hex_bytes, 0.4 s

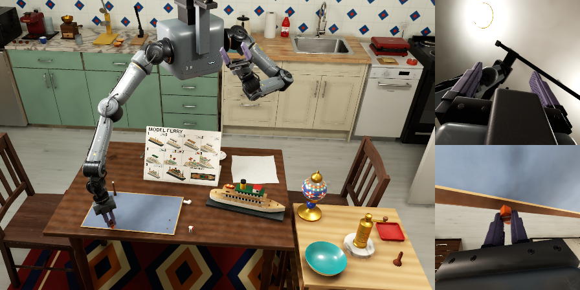R -480 1315 1278, 24 95 -19, 91 -15 38, 17. L 75 586 1609, -45 -88 -13, 84 -37 -40, 94. Base. Camera 1379, 1 56 83, 100 -1 0

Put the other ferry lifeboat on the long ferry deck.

7E593780B7F07EE7C3FFF800800800800800800000800800800
